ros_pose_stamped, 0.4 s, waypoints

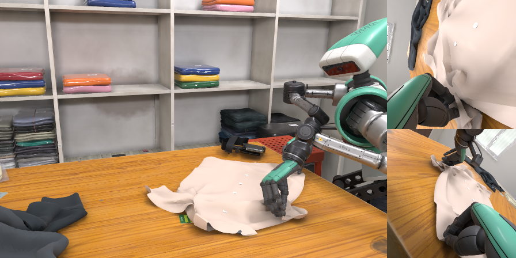R 291 242 20, 7 16 -98, 37 91 17, 0, tips 15 44 124, 21 51 126, 4 44 124, -13 47 122, -28 49 109. L 297 576 22, -30 34 -89, -84 -54 8, 0, tips 15 -39 125, 21 -52 126, 2 -50 125, -13 -47 122, -28 -49 109. Camera 172 1434 484, 39 -88 -27, -91 -41 1
right_pose: {position: {x: 0.2906, y: 0.2424, z: 0.0197}, orientation: {x: 0.192, y: 0.978, z: 0.085, w: 0.018}}
right_gripper: {position: 0.0000}
right_thumb: {thumb_x: 0.0145, thumb_y: 0.0435, thumb_z: 0.1238}
right_index: {index_x: 0.0214, index_y: 0.0510, index_z: 0.1259}
right_middle: {middle_x: 0.0045, middle_y: 0.0436, middle_z: 0.1237}
right_ring: {ring_x: -0.0127, ring_y: 0.0471, ring_z: 0.1217}
right_little: {little_x: -0.0277, little_y: 0.0489, little_z: 0.1093}
left_pose: {position: {x: 0.2971, y: 0.5762, z: 0.0217}, orientation: {x: -0.850, y: 0.471, z: 0.223, w: 0.079}}
left_gripper: {position: 0.0000}
left_thumb: {thumb_x: 0.0147, thumb_y: -0.0389, thumb_z: 0.1254}
left_index: {index_x: 0.0215, index_y: -0.0516, index_z: 0.1259}
left_middle: {middle_x: 0.0015, middle_y: -0.0500, middle_z: 0.1249}
left_ring: {ring_x: -0.0126, ring_y: -0.0467, ring_z: 0.1218}
left_little: {little_x: -0.0277, little_y: -0.0489, little_z: 0.1092}

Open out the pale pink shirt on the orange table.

right_pose: {position: {x: 0.2907, y: 0.2427, z: 0.0194}, orientation: {x: 0.192, y: 0.978, z: 0.085, w: 0.016}}
right_thumb: {thumb_x: 0.0211, thumb_y: 0.0841, thumb_z: 0.0976}
right_index: {index_x: 0.0182, index_y: 0.0250, index_z: 0.1120}
right_middle: {middle_x: 0.0054, middle_y: 0.0351, middle_z: 0.1177}
right_ring: {ring_x: -0.0125, ring_y: 0.0473, ring_z: 0.1215}
left_pose: {position: {x: 0.2945, y: 0.5762, z: 0.0337}, orientation: {x: -0.850, y: 0.471, z: 0.223, w: 0.080}}
left_thumb: {thumb_x: 0.0218, thumb_y: -0.0857, thumb_z: 0.0965}
left_index: {index_x: 0.0182, index_y: -0.0249, index_z: 0.1121}
left_middle: {middle_x: 0.0055, middle_y: -0.0379, middle_z: 0.1179}
left_ring: {ring_x: -0.0126, ring_y: -0.0470, ring_z: 0.1216}
left_little: {little_x: -0.0275, little_y: -0.0494, little_z: 0.1095}
